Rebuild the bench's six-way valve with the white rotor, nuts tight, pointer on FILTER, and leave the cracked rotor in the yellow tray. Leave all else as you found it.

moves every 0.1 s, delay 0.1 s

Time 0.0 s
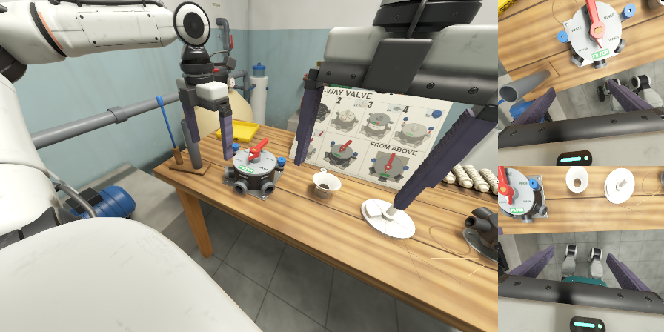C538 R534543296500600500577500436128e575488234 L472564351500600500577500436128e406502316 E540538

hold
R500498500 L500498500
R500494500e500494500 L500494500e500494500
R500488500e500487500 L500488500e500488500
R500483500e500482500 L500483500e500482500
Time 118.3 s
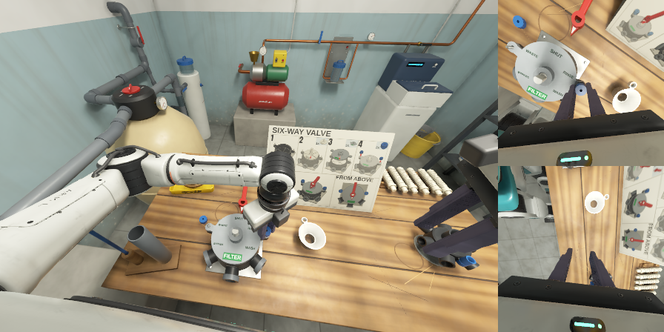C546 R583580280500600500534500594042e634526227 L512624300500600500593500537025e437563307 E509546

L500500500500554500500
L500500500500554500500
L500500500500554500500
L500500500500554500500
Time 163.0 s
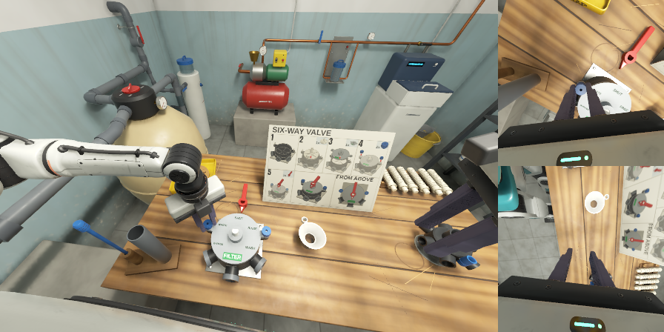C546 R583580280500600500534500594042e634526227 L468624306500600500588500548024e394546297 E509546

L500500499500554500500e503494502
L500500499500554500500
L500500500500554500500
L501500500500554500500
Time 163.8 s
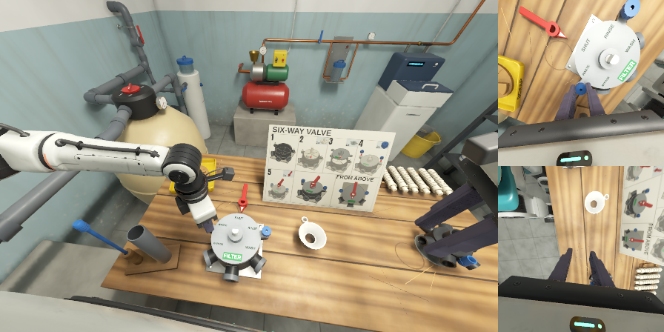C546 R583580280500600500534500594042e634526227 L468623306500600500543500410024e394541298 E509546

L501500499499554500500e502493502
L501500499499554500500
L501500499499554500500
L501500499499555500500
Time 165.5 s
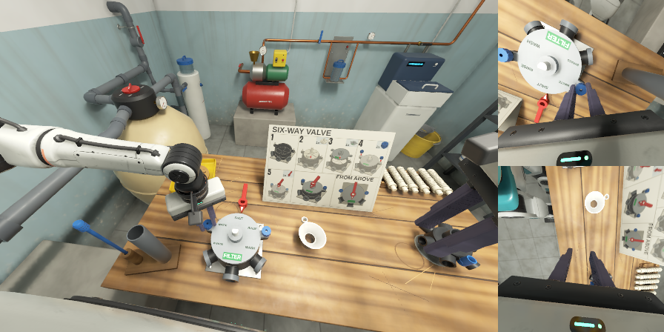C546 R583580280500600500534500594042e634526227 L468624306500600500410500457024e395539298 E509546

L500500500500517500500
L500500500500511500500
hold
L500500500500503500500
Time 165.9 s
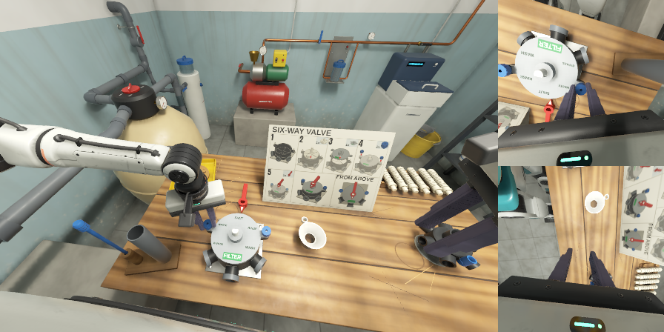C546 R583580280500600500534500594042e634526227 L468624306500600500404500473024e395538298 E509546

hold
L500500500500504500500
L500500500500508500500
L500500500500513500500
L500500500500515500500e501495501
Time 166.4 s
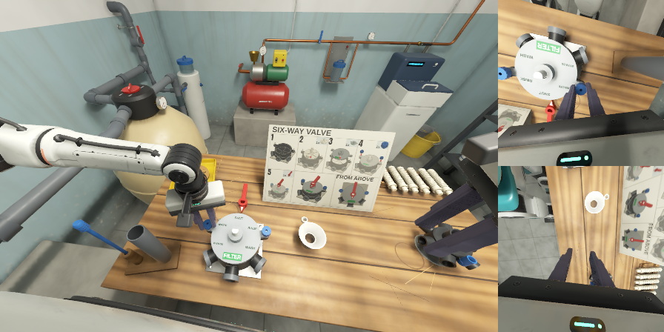C546 R583580280500600500534500594042e634526227 L468624306500600500402500480024e395538298 E509546

L500500500500515500500
hold
L500500500500505500500
hold
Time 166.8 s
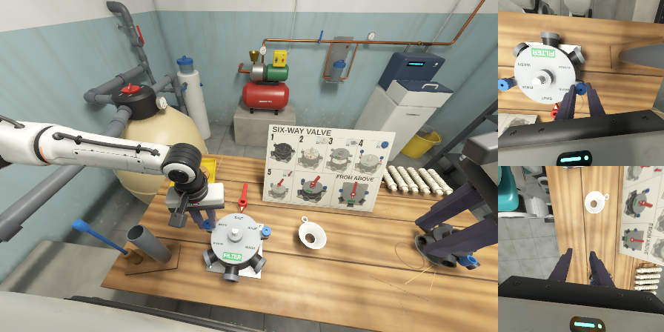C546 R583580280500600500534500594042e634526227 L468623306500600500400500491024e395537298 E509546

hold
L500500500500503500517
hold
hold
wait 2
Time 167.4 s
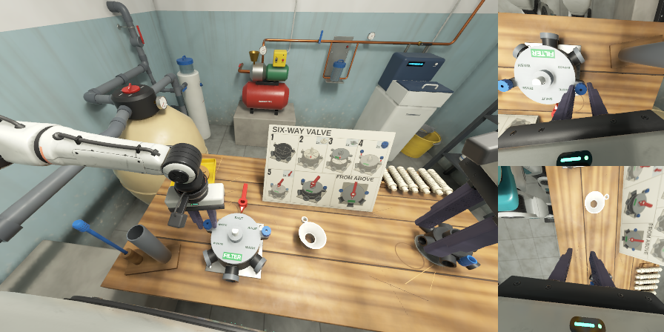C546 R583580280500600500534500594042e634525227 L468623306500600500400500493040e395537299 E509546

hold
L500494500
L500483500
L505479507500501500500
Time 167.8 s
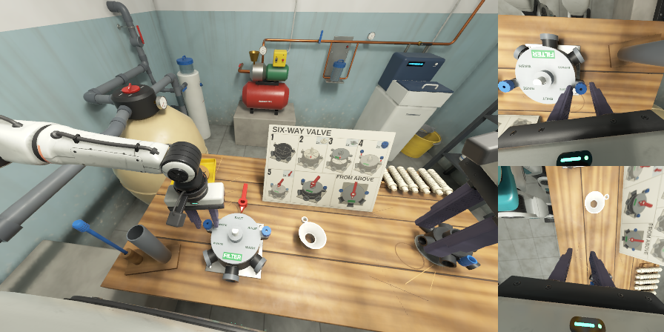C546 R583580280500600500534500594042e634525227 L468620306500600500400500494041e395535298 E509546

L513485520499503500500
L519496531498504501500
L522508536498504501500
L524515537499504500500
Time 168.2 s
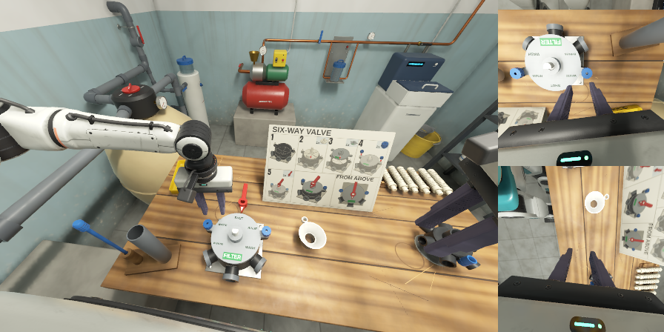C546 R583580280500600500534500594042e634525227 L475618317499600498400499499041e404535303 E509546

L524518537499504499500e532508514
L524518538499504500500
L524518539500505500500
L524519537500505500500
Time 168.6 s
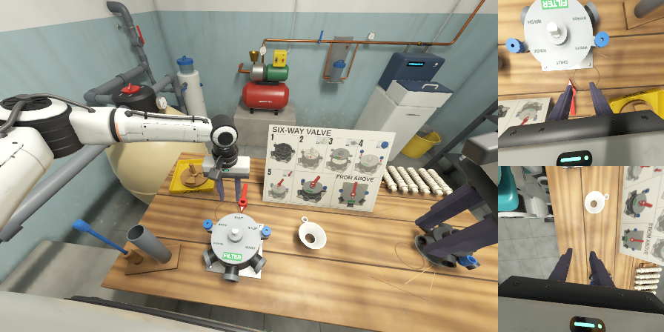C546 R583580280500600500534500594042e634525227 L484624332499600495400499505041e415538308 E509546

L523520536500504500500
L518521528500503499500
L510521516
L503517507
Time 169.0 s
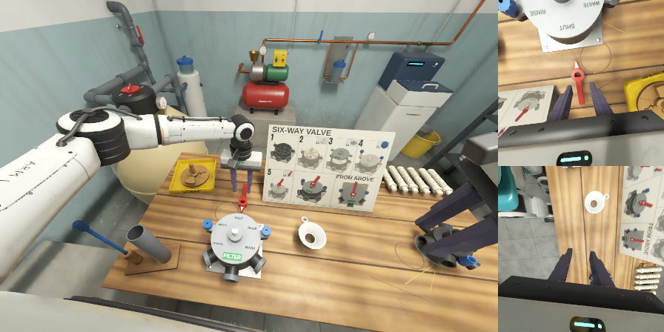C546 R583580280500600500534500594042e634525227 L493634345499600494401499510041e432546311 E509546

hold
hold
hold
L501511500501501501500
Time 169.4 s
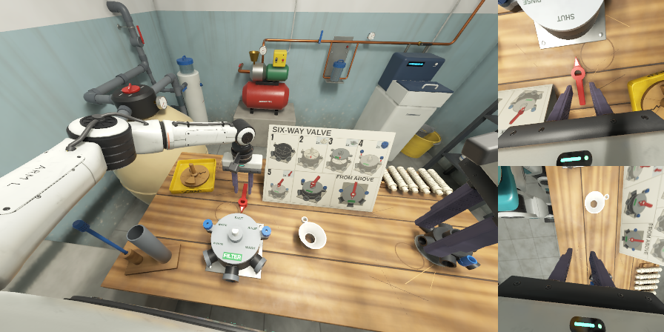C546 R583580280500600500534500594042e634526227 L493636346499600494401500510041e433548311 E509546

L502521500
L502522499e508509499
L500516500500500500460
L501509500
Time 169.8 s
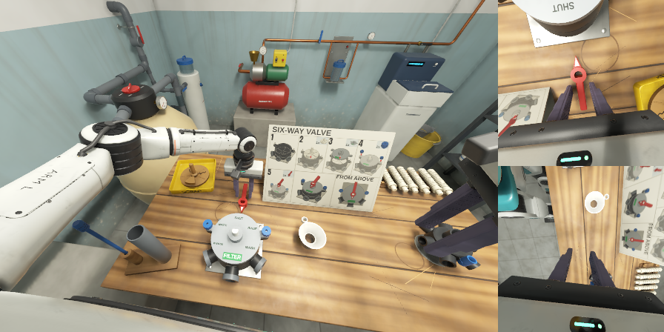C546 R583580280500600500534500594042e634526227 L494644346498600495401499511041e436551310 E509546

hold
hold
hold
hold
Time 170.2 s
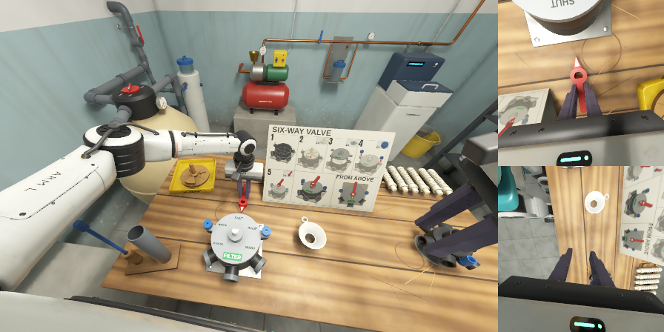C546 R583580280500600500534500594042e634526227 L494645346498600495401499511017e436552310 E509546

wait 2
L500487500
L499472499
L499460494
L499454488500500500500e485474502
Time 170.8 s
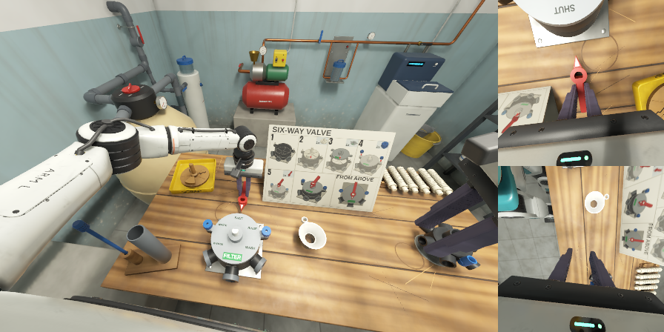C546 R583580280500600500534500594042e634526227 L494637345498600496401499511017e432547311 E509546

L499453480e481471500
L498457472500500500500e481473499
L496463464501500500500
L496468459
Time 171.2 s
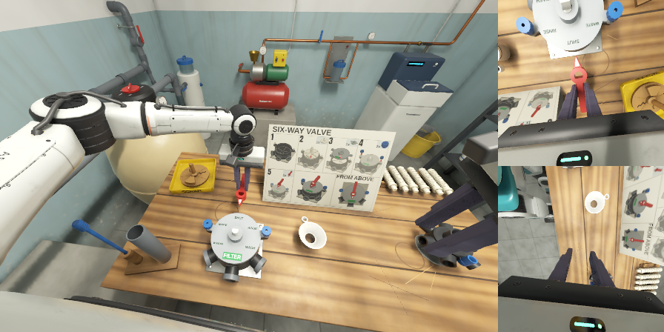C546 R583580280500600500534500594042e634525227 L493618336499600497401499511017e423535310 E509546

L496473455501500500500
L496478454501501500500
L495489455e492491497
L496501459500500500500e495495498
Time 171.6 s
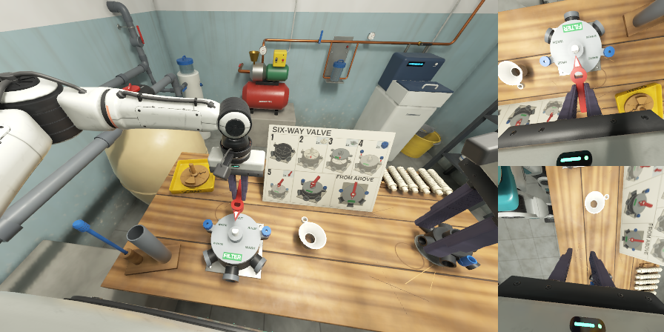C546 R583580280500600500534500594042e634526227 L491607319499600500401499512017e418530309 E509546

L498513474
L499519489
L500514497
L500506499500500500500
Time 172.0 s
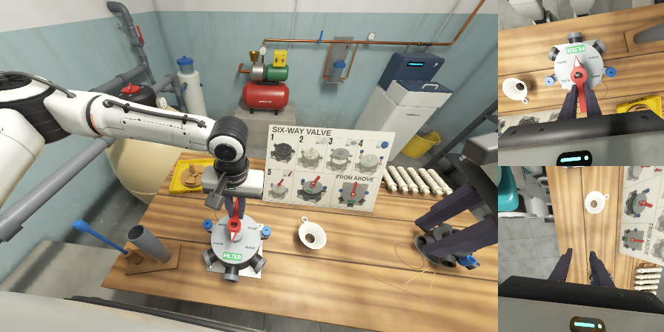C546 R583580280500600500534500594042e634526227 L490611307499600501401499512017e417531308 E509546

hold
hold
L500500501
L500501501500501500500
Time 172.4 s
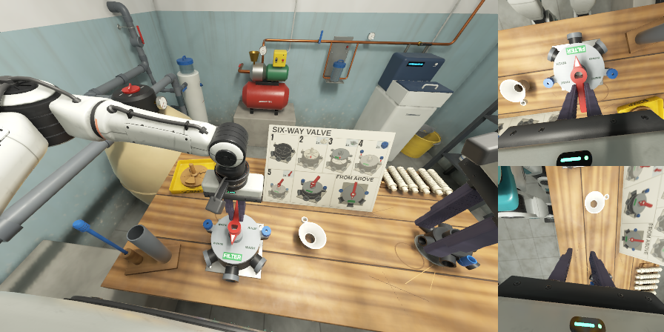C546 R583580280500600500534500594042e634526227 L490613307499600501401499512017e417532309 E509546

L500502501500502500500
L500504501
L500506500
L500506500
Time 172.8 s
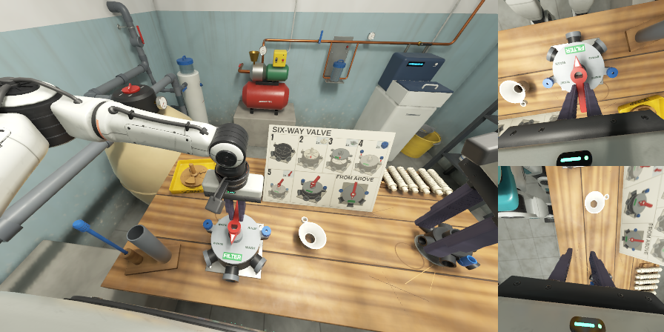C546 R583580280500600500534500594042e634526227 L490614307499600501401499514017e417532309 E509546

L500506500
L500506500
L500505500
L500505501
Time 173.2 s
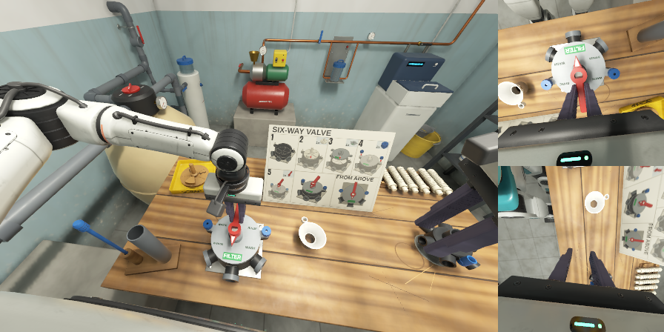C546 R583580280500600500534500594042e634526227 L490617307499600501401499514017e417534309 E509546

L500505501
L500506501
L500505501500500500525
L500503501
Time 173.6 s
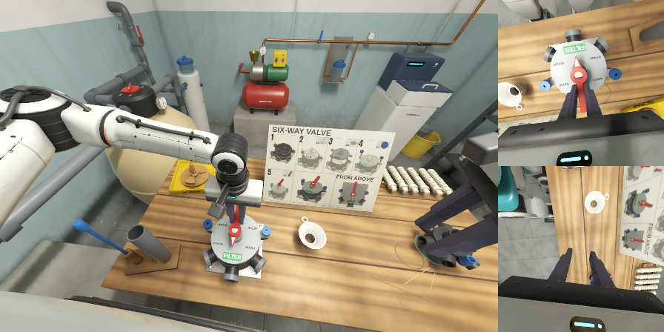C546 R583580280500600500534500594042e634526227 L490619307499600500401499514017e417536309 E509546

hold
hold
hold
hold
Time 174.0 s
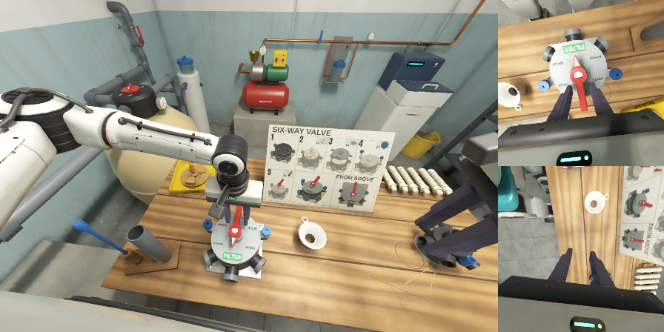C546 R583580280500600500534500594042e634526227 L490620308499600500401499514042e417536309 E509546

hold
hold
L500489500
L499476499500500500540
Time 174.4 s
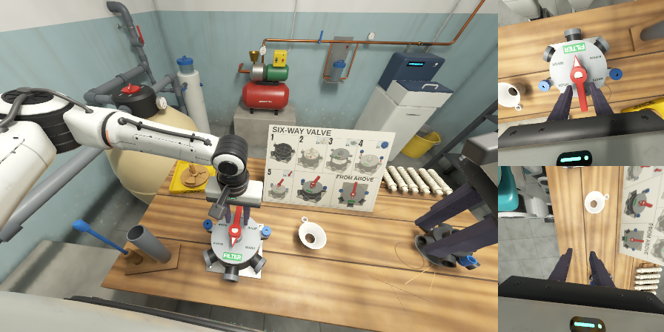C546 R583580280500600500534500594042e634526227 L490618307499600501401499514042e417535309 E509546

L492467495500500500540
L485464490500500500540e484479493
L476467484500500500540e476481489
L469472480499500500540e467484484
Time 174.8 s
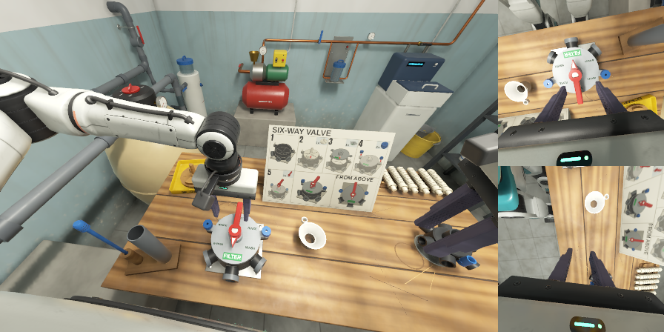C546 R583580280500600500534500594042e634526227 L486605305500600501401500514081e413529307 E509546

L466476478499500500540
L468477479499500501540
L475482483499500501521
L483488488
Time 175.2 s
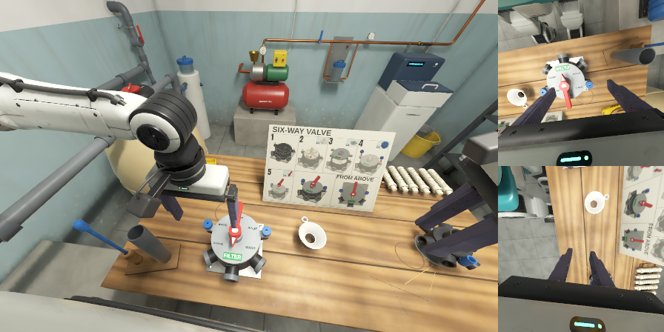C546 R583580280500600500534500594042e634526227 L472594296500600501401500513128e398523299 E509546

L491495494
L497499498
hold
hold
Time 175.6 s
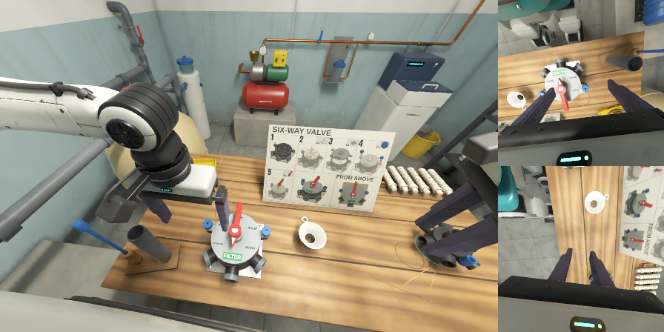C546 R583580280500600500534500594042e634526227 L469592293500600500401500514128e394522296 E509546

hold
hold
hold
hold
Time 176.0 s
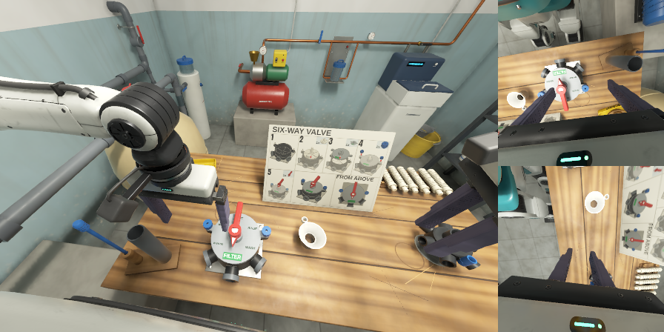C546 R583580280500600500534500594042e634526227 L469592293500600500401500514128e394522296 E509546

hold
hold
hold
hold
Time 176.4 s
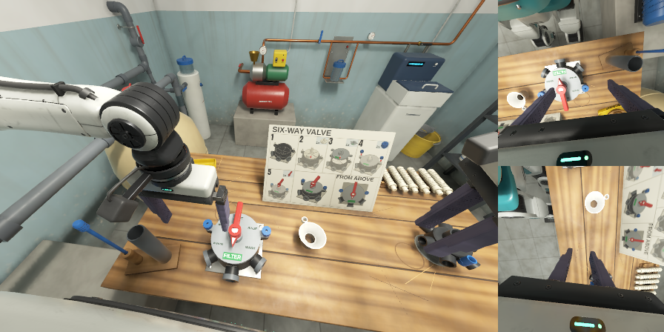C546 R583580280500600500534500594042e634526227 L469592293500600500401500514128e394522296 E509546

done
